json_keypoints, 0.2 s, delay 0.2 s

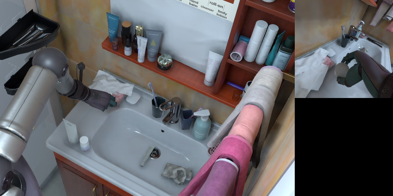R 568 332 196, 27 23 -94, 70 -72 3, 46, tips 15 15 124, 24 76 126, 6 77 125, -9 41 58, -21 40 52. Camera 113 -543 1542, 37 47 -80, 82 -57 4
{"arm": {"points": [534.8, 305.4, 308.0, 544.5, 356.2, 194.8, 590.7, 308.6, 196.8], "thumb": [15.3, 15.2, 124.4], "index": [23.8, 76.3, 125.5], "middle": [6.3, 76.6, 125.2], "ring": [-9.4, 40.6, 57.9], "little": [-21.2, 40.1, 52.1]}}

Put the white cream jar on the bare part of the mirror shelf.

{"arm": {"points": [569.3, 244.0, 411.2, 572.5, 275.7, 292.7, 612.0, 243.1, 296.2], "thumb": [16.4, 32.6, 121.2], "index": [22.7, 67.4, 124.3], "middle": [6.2, 67.6, 123.1], "ring": [-10.4, 41.6, 55.9], "little": [-21.0, 40.2, 51.8]}}
